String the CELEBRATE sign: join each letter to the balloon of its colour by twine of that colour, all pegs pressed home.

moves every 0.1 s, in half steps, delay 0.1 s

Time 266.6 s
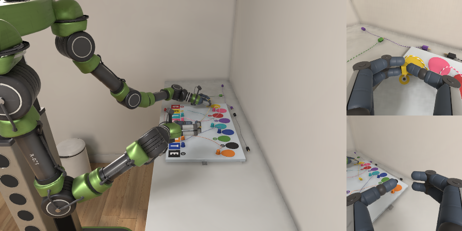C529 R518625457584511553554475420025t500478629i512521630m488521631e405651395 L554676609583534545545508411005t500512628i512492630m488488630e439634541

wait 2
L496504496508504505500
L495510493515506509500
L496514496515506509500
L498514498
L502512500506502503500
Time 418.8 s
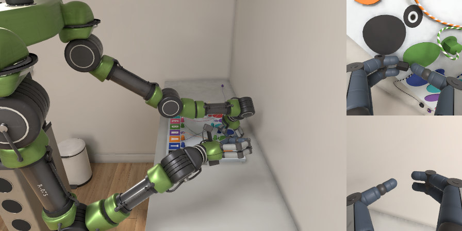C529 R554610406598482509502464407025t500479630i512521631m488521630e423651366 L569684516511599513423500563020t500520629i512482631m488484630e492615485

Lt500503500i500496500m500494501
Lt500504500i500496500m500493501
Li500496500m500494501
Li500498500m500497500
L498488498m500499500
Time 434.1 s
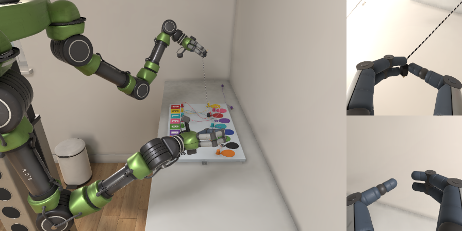C529 R538610420598482509502464407025t500479630i512521631m488521630e408651380 L535585546562521425548566558007t500515629i512496630m488487630e449624535

L443502352452516498500
L445502353454516500500
L445502353453518504500
L445500353455518506500
L445500353457518510500
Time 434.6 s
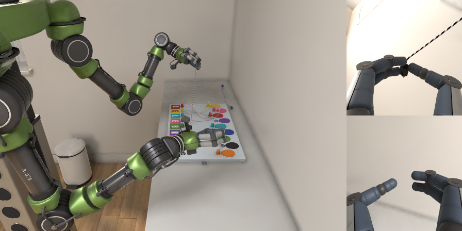C529 R538610420598482509502464407025t500479630i512521631m488521630e408651380 L524585518554497416552580531007t500515629i512496630m488487630e441637521

L445500353459518512500
L445500353460520517500
L445500353460520519500
L445500353462522521500
L445498353464522523500
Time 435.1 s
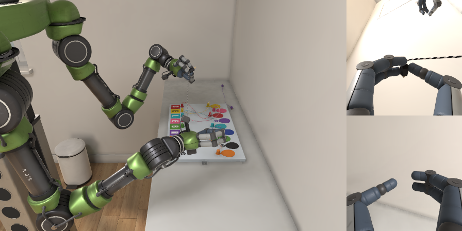C529 R538610420598482509502464407025t500479630i512521631m488521630e408651380 L514585489545479414545589501007t500515629i512496630m488487630e431645506

L445498355468522525500
L445498355469522527500
L445502355471522528500
L445506355473522530500
L444514357475520534500
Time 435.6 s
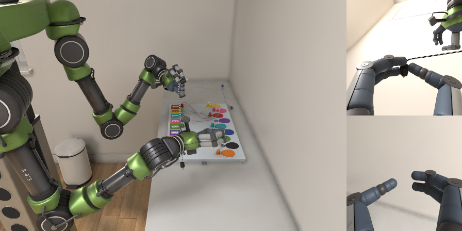C529 R538610420598482509502464407025t500479630i512521631m488521630e408651380 L504585461538467413527594476007t500515629i512496630m488487630e422649495

L444524361477520536500
L449542373478516540500
L459564394480512544500
L480584430482506547500
L501598468484500549500
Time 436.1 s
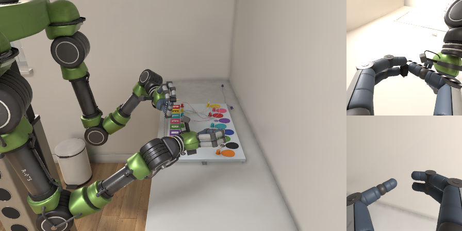C529 R538610419598482509502464407025t500479630i512521631m488521630e408651380 L495594437539465415498592461007t500515629i512496630m488487630e407651488

L531600513484494549500
L554594547486490549500
L576578575486486547500
L586564590486486545500
L592556598486484543500
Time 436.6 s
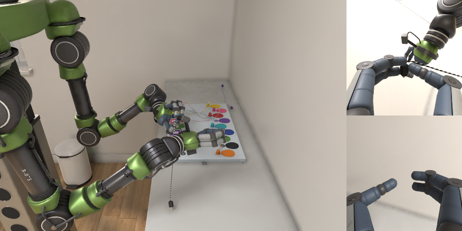C529 R538610420598482509502464407025t500479630i512521631m488521630e408651380 L504610443553470421474584451007t500515629i512496630m488487630e402651488

L593552603488484541500
L593552603488484541500
L593554603488484541500
L592562598488486543500
L590570596488486545500
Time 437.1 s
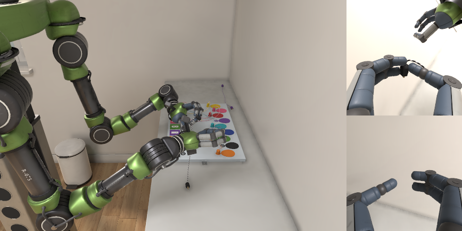C529 R538610420598482509502464407025t500479630i512521631m488521630e408651380 L525622465568482429456567440007t500515629i512496630m488487630e417650492

L586578592488486545500
L583584588488486545500
L579592581490488545500
L575600579490490547500
L570606572492492549500
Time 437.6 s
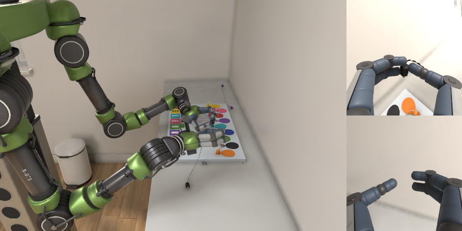C529 R538610420598482509502464407025t500479630i512521631m488521630e408651380 L542640483577499436444547432007t500515629i512496630m488487630e430647499

L566612570491494551500
L561616564493494552500
L555618557493496552500
L546610548494496548500
L537600539496498544500
